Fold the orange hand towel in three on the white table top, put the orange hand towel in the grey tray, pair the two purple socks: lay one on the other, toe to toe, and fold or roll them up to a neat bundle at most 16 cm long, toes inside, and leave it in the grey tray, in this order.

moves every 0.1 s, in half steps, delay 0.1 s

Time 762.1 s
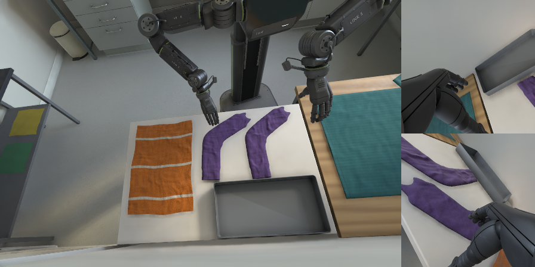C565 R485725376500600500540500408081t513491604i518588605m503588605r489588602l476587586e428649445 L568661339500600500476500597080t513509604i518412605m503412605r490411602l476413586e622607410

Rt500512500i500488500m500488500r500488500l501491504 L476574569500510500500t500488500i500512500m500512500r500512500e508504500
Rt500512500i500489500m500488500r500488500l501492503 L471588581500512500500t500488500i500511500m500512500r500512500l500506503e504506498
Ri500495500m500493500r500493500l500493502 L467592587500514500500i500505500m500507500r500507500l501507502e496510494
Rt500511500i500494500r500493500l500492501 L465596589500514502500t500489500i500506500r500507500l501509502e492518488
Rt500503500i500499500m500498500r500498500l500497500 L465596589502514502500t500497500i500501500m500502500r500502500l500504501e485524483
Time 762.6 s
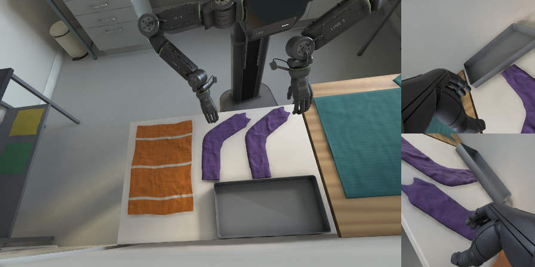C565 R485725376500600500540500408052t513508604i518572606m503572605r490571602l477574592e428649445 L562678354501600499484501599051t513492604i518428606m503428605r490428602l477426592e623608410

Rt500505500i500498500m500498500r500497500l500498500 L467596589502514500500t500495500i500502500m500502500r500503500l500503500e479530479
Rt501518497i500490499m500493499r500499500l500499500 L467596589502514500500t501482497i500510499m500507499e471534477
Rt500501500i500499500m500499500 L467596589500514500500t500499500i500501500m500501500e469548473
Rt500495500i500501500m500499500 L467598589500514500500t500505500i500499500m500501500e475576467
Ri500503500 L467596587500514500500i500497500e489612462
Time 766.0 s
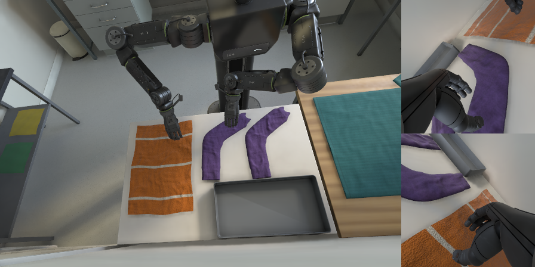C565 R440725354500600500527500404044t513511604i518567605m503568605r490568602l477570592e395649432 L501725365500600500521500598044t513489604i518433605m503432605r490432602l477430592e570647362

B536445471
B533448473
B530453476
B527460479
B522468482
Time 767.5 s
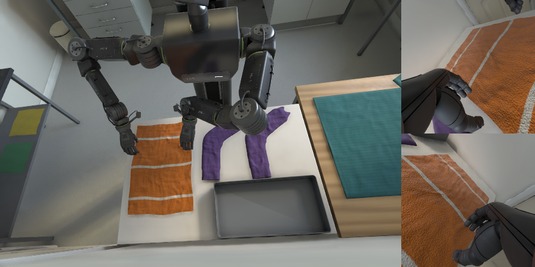C565 R393725339500600500514500401044t513511604i518567605m503568605r490568602l477570592e356649421 L455725342500600500534500594044t513489604i518433605m503432605r490432602l477430592e519647327

hold
hold
hold
R496514502 L494514502
R488530504498500500500 L486530502498500500500
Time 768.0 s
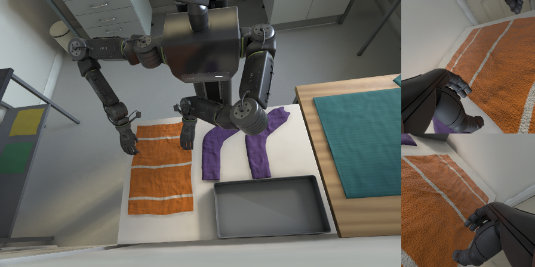C565 R393725339500600500514500401044t513511604i518567605m503568605r490568602l477570592e356649421 L455725342500600500534500594044t513489604i518433605m503432605r490432602l477430592e519647327

R482548503e495496476 L478548501e478548509
R478558503496500500500e493494466 L476558501498502502500e482560511
R484558503e493494460 L480558501498502502500e490566512
R490550504e495500462 L488550502e498558510
R498534502e495502468 L496538502e502544508
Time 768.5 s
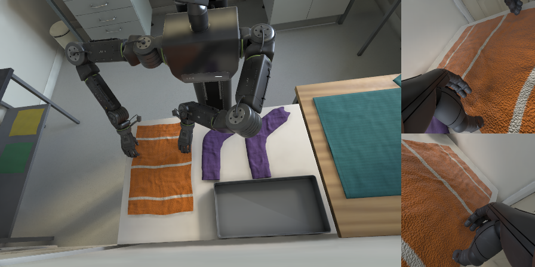C565 R389736339501600498514498401044t513511604i518567605m503568605r490568602l477570592e355648417 L450736342500600499535501594044t513489604i518433605m503432605r490432602l477430592e516656328

R500524502 L500524502e504532506
L502514502
R500510502
Rt502500501 Lt500501501
hold
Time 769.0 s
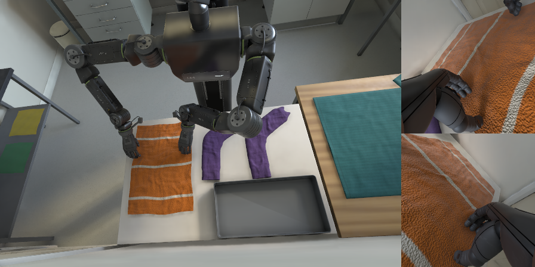C565 R389739340500600498514498401044t511511604i518567605m503568605r490568602l477570592e355648412 L450739342499600499535501594043t513488604i518433605m503432605r490432602l477430592e517662329

Rt503500501 Lt500502501
Ri500501500
R500508502t504500501m500500501 L498508500
R504504502 L490506500
Rt503505500i500495500m500495500r500495500l500495500 L486504502t501496500i500505500m500505500r500505500l500505500
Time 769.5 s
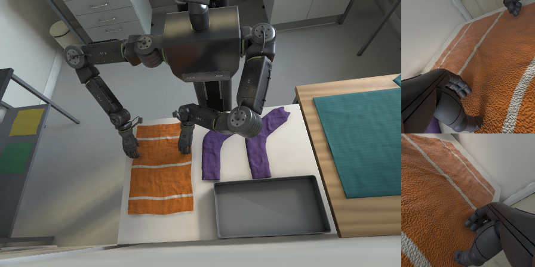C565 R389739340500600499514499401044t510511604i518568605m503567605r490568602l477570592e355648412 L450739342500600499535501594043t512488604i518433605m503432605r490432602l477430592e517662329

R504504502t502505500
Rm500495500r500495500l500495500 Lt503495500i500505500m500505500r500505500l500505500
Ri500495500m500496500r500495500l500495500 L500504500t503495500i500505500m500505500r500505500l500505500
Rt503505500m500496500r500495500l500495500 Lr500505500l500505500
Ri500496500m500496500r500495500l500495500 Lt503495500i500505500m500505500r500505500l500504500
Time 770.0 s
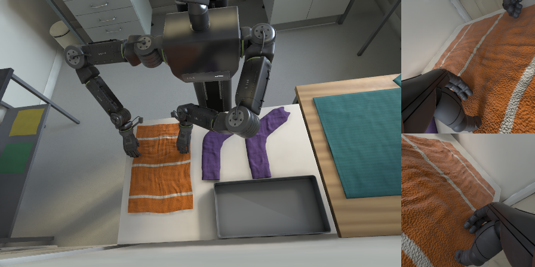C565 R390739340500600499514499401036t510513604i518561605m503561605r490561602l477561592e355648412 L448739342500600499535501594034t510486604i518440605m503440605r490440602l477439592e515662330

Ri500495500m500496500r500495500l500495500 Li500505500m500504500r500505500l500505500
Rt503505500m500496500r500495500l500495500 Lt502495500i500505500m500504500r500505500l500505500
Ri500495500m500496500r500495500l500495500 Lt502495500i500505500m500505500r500505500l500505500
Rt502505500i500495500m500496500r500495500l500495500 Li500505500r500505500l500505500
Ri500495500m500496500r500495500l500495500 Lt501495500i500505500m500505500r500505500l500505500
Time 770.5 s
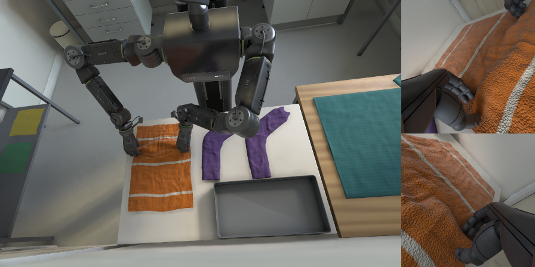C565 R390739340500600498514498401028t511515604i518555605m503555605r490554602l477555592e355648412 L448739342500600499535501594024t511483604i518446605m503446605r490447602l477445592e515662330

Rt502505501i500495500m500496501r500494500l500495500 Lt501495500i500505500m500505500r500505500l500505500
Rt502505501i500495500m500496501r500494500l500495500 Lt501495500i500505500m500505500r500505500l500505500
Rt502506500i500495500m500495500r500494500l500495500 Lt501495500i500506500m500505500r500505500l500505500
Rt502507500i500494500m500494500r500494500l500495500 Lt501495500i500506500m500505500r500506500l500505500
Rt502508500i500494500m500494500r500494500l501495500 Lt501494500i500506499m500505500r500506500l500505500
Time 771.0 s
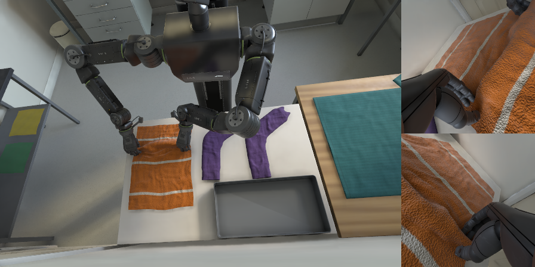C565 R390739340500600498514498401017t511519605i518548606m503549605r490545603l476547592e355648412 L448739342499600498535502594013t512479604i518454606m503453605r490455602l477453592e515662330

Rt501508500i500494500m500495500r500494500l501494500 Lt501494500i500506499m500505500r500506500l500506500
Rt501508500i500494499m500495500 Lt501494500i500505499m500505500l500505500
Rt501504500i500494499m500495500 Lt500494500i500504499m500505500
Rt501504499i500498499m500498499r500499499 Lt500493500m500505500
Rt502511498i499496499m500498499 Lt501492498i499504499m500502499
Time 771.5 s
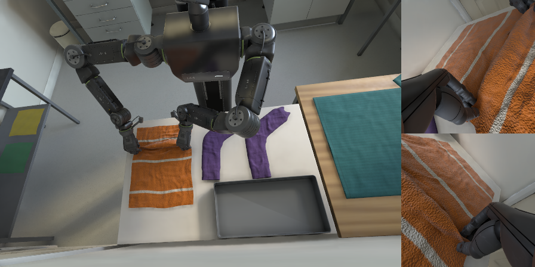C565 R390739340500600498514498401004t512524605i518540605m503541606r489538603l477540592e355648412 L448738342499600498535502594002t512474605i518460605m503459606r490461603l476460592e515662330

Rt502517496i499494498m500498499 Lt501485496i499507497m500504498
Rt502519494i499492497m501496498 Lt502481494i499510496m501506497
Lt502482494
Rt502517494i499491496 Lt502482494
hold
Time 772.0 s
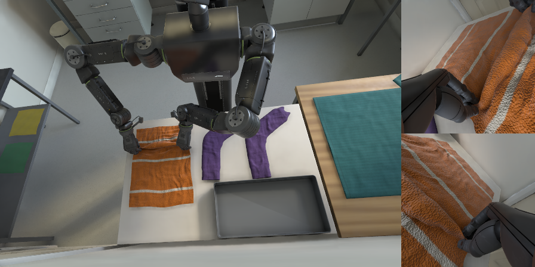C565 R390739340500600498514498401000t513528604i517541605m504540605r489538602l477540592e355648412 L448739342499600498535502594000t513471605i521462604m504461606r490461603l476460592e515662330

R500500498 L502500498
R500490496 L502492496
R498476490 L502478490e502476494
R501456482 L503458482
R503446478 L505448478
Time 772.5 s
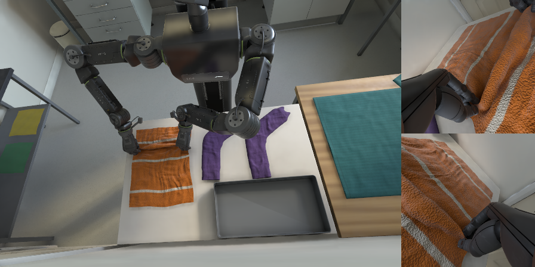C565 R389737338501600498514498401000t513529604i517541605m504541605r489538602l477540592e355648413 L447737341500600499535501594000t512471605i521462604m504461606r490461603l476460592e515661329

R505448476 L505448476
R503460480 L503462480
L502478488
hold
hold
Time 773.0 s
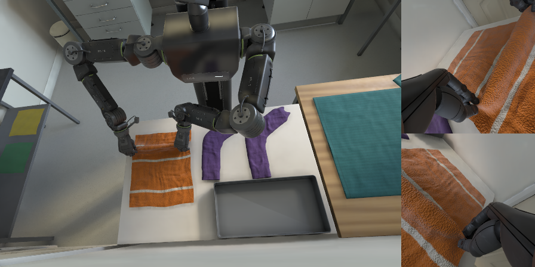C565 R390728334500600498514498401000t513529604i517541605m504541605r489538602l477540592e355646414 L448728337499600499535502594000t512471605i521462604m504461606r490461603l476460592e518655327

R502498502
hold
R502496498 L502498500
R502482488500498500500 L504482490500496500500
R501464474502494502500 L509464476502492500500
R502442452502492502500 L513442454502488500500
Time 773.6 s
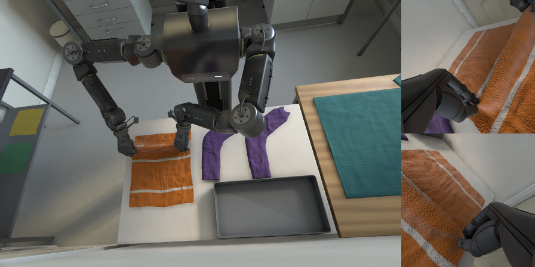C565 R390727333501600498514498401000t513529604i517541605m504541605r489538602l477540592e355646414 L448727336500600498534502594000t512471605i521462604m504461606r490461603l476460592e519654327

R504430428502492500500 L514430432502486500500
R505430406502494500500 L515432408502484498500e534452491
R508442390502496500500 L513444392502484498500e522434497
R508468380502498500500 L512470380502484498500e512440498
R508494376504498502500 L510494378502486500500e504468500
